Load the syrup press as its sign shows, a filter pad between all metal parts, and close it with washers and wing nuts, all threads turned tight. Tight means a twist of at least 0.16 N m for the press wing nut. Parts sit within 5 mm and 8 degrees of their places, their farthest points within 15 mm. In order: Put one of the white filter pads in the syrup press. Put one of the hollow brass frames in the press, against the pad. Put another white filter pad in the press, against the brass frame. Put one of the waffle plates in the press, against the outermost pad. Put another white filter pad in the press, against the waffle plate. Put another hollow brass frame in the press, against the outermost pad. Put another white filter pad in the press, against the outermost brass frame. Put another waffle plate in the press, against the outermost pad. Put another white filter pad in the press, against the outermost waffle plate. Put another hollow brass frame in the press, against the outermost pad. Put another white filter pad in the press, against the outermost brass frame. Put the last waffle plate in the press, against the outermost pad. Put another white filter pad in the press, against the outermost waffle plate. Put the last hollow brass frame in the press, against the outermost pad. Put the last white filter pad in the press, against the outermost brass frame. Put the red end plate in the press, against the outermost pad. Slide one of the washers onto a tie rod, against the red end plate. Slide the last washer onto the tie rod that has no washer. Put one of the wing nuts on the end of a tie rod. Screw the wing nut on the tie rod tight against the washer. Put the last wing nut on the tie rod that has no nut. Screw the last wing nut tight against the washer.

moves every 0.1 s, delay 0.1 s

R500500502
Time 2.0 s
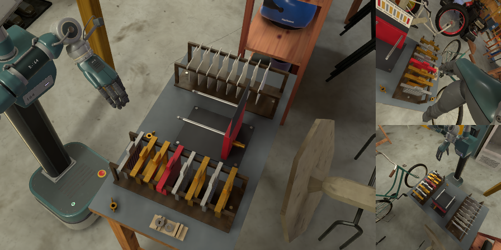C555 R439709429500600500581500441096t515488623i521606624m504606625r487607622l472604602e366677381

R500498502
R500492502e500493500
R499484501e500485499
R499477502e500479499
R499473502e500477501
R500475502e500478501
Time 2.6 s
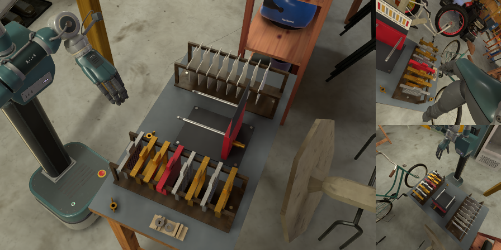C555 R439703429500600500581500441096t515488623i521606624m504606625r487607622l472604602e366671381

R500478502e500480500
R500481501e501481499
R500479501e500480499
R500479502e500479500
R499479502e500480500
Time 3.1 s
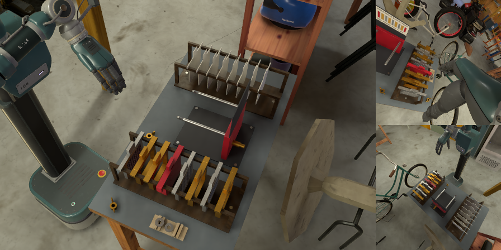C555 R439691429500600500581500441096t515488623i521606624m504606625r487607622l472604602e366660381

R499480502e501481499
R500482502e501481499
R500487502e501482498
R500494502
hold
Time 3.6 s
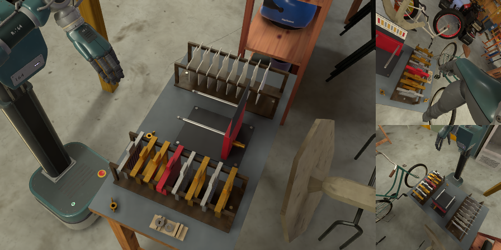C555 R439682429500600500581500441096t515488623i521606624m504606625r487607622l472604602e366649381

hold
hold
hold
hold
R499499502 B502506501
B506515503
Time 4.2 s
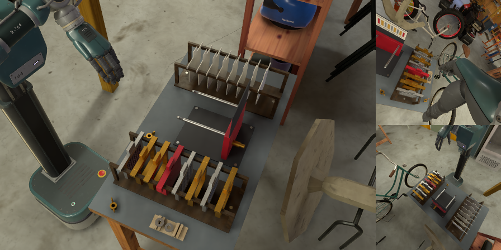C555 R439681429500600500581500441096t515488623i521606624m504606625r487607622l472604602e366649381

B511527505
B515538507
B519547508
B522554510
B523559511
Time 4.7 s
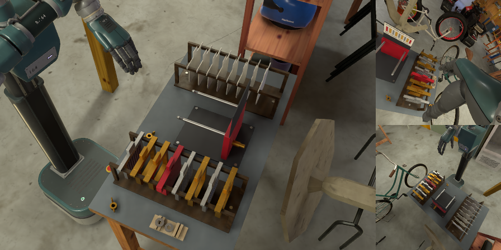C555 R454681440500600500582500442096t515488623i521606624m504606625r487607622l472604602e382648391

B524562511
B524562511
B524561511
B523558511
B521554509
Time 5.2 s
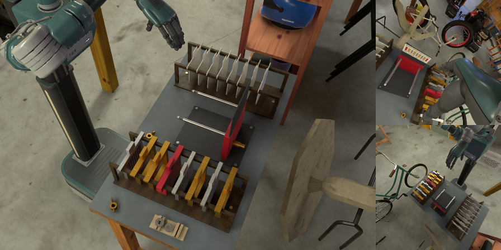C555 R485681463500600500584500446096t515488623i521606624m504606625r487607622l472604602e414648411

B519547508
B515538507
B511527505
B507517503
hold
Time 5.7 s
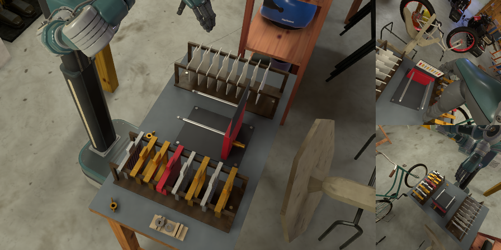C555 R506681482500600499586500448096t515488623i521606624m504606625r487607622l472604602e437648426

hold
hold
hold
hold
hold
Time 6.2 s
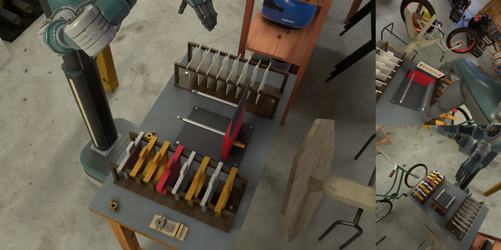C555 R506681481500600500586500448096t515488623i521606624m504606625r487607622l472604602e438648427

hold
hold
hold
hold
R500500502i499500500m500491500r500498500
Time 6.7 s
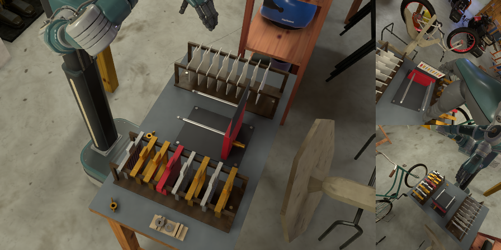C555 R507681482500600500586500448096t515488623i521606624m504606625r487607622l472604602e438649427

Ri497500500m500470494r500475500l501490505
Ri495500500m501448474r501445484l504460505
Ri495500500m502450454r502442458l507438483
Rm502471458r502463447l506449456
Rl503477457
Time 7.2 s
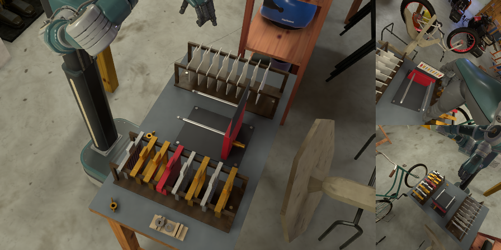C555 R507681482500600500586500448076t515488623i516605624m505552599r488551604l476561606e438649427

Rl500498475
Rm500500498r500501497l500501494
Rr500500498l501500498
Ri500498501l501501498
R499503505499498500500t500506502i500488502
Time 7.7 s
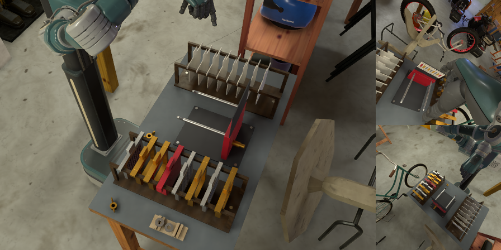C555 R507681482500600500586500448072t515488623i515605624m506544575r490540566l479538562e438649427

R499508509498495499500t500511501i500483501
R498518516496489498500t500511501l500500499
R498528524493483498500t500511500i500497500
R497534529491479497500t500505500i500498500
R497536531491477497500t500508501i501488500m500500498r500501499l500500499
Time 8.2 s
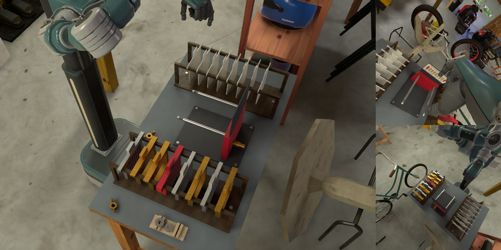C555 R507690489503600492594494465050t515502625i515590625m506544575r490540566l479539560e441651428

R496536531491476497500t500502500i500498500m500500499r500500501l501500500e513510504
R496535529491476497500t500503500i500501500
R496535529491476496500m500500501r500500501
R496534528491476496500t500504500i500493500m500500501r500501499l500500499
R496534528491476497500t500513500i501483499m500500497r500500497l500500497
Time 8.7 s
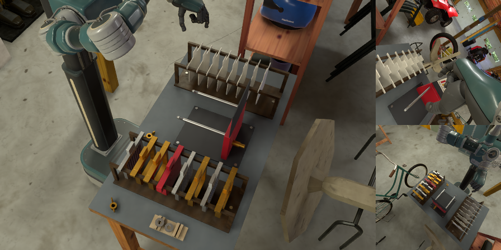C555 R507709503516596479599486510043t515507625i515586625m506544574r490540566l479539560e449656431

R497534528491476497500t500500499i500499500m500499500r501500500l500499500
R497534528492476497500i500509500m500500501r500500501l500500501e515513509
R496534527492476497500
R496534527491476496500t500497500
R496535527491476496500
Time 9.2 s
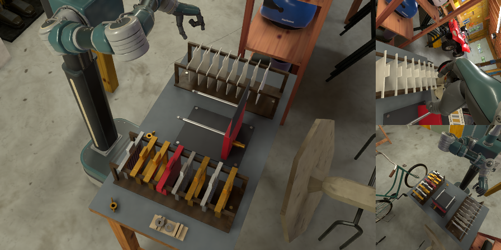C555 R506726517532591473584486553042t515508624i515586625m506544574r490540566l479539559e457663436

R496536527491476497500
R496536528491476497500e515515516
R497538528492476497500e516526514
R497539527492478497500e518547507
R497539521494483497500e515559500
